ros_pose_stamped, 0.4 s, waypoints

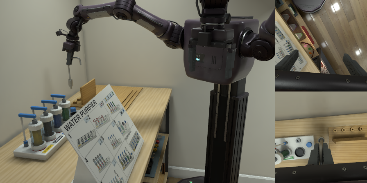R 442 -675 1070, 13 -22 -97, -83 -56 1, 9. L 462 221 1178, 0 0 -100, 0 100 0, 110. Base. Camera 1113 620 1363, -64 -70 -32, -73 68 -2
right_pose: {position: {x: 0.4417, y: -0.6750, z: 1.0701}, orientation: {x: 0.877, y: -0.464, z: 0.110, w: 0.065}}
right_gripper: {position: 0.0087}
left_pose: {position: {x: 0.4621, y: 0.2212, z: 1.1779}, orientation: {x: 0.000, y: -1.000, z: 0.000, w: 0.001}}
left_gripper: {position: 0.1100}
base: {forward: 0.0000, left: 0.0000, turn_left: 0.000}

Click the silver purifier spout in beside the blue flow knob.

right_pose: {position: {x: 0.5485, y: -0.5967, z: 1.0204}, orientation: {x: 0.878, y: -0.466, z: 0.094, w: 0.050}}
right_gripper: {position: 0.0003}
left_pose: {position: {x: 0.4623, y: 0.2213, z: 1.1778}, orientation: {x: 0.000, y: -1.000, z: 0.000, w: 0.001}}
base: {forward: -0.0001, left: -0.0001, turn_left: 0.000}
